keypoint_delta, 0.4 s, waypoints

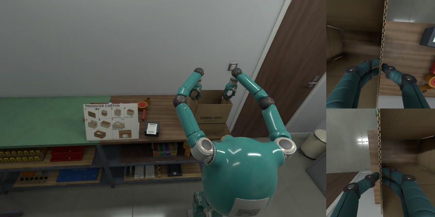R 564 837 1115, -1 100 -2, -100 -2 -7, 0, tips 0 -9 146, 12 8 146, -12 7 146. L 284 839 1098, 1 100 -2, -100 0 -8, 0, tips 0 9 146, 12 -8 147, -12 -9 147. Base. Camera 1135, 3 66 75, 100 -4 0

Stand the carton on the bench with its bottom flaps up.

R500502501520499500481499498t500489500i500511500m500512500 L500500500480500499520500502t500513499i500489500m500490500 B500500500
